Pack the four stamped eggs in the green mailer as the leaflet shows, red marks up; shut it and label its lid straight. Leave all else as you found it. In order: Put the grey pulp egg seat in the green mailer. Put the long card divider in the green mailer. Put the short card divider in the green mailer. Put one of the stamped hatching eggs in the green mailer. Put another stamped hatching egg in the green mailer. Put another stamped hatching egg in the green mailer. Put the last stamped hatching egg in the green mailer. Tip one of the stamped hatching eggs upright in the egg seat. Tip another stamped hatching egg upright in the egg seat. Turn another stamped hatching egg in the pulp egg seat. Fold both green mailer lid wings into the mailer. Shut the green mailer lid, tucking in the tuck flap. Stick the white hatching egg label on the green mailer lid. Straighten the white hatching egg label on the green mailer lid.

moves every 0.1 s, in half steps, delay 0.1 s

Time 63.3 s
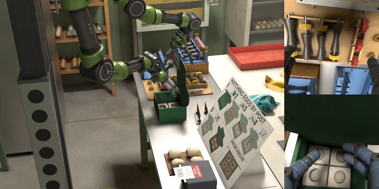C529 R528729679559581502532479408040t500471646i512528646m488528646e451658594 L538722747500600500401500485126t500575645i512426647m488426647e482634716

R425462484
R454480489
R482492496
hold
hold
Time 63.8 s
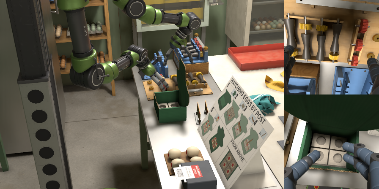C529 R515721677559581502532479408040t500471646i512528646m488528646e444659586 L538722747500600500401500485126t500575645i512426647m488426647e482634716

hold
B504497499
B513489498
R500500496 B522480496
B525478495
